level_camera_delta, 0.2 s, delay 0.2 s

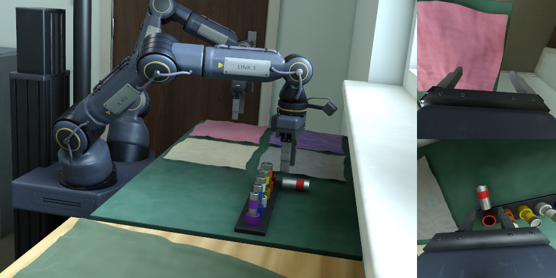R 211 361 1215, 1 100 0, -36 0 -93, 51. L 128 376 1858, 0 100 0, 22 0 98, 110. Base. Camera 1206, 2 25 97, 100 -6 0

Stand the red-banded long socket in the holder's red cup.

R530526492500484501500 B500500500
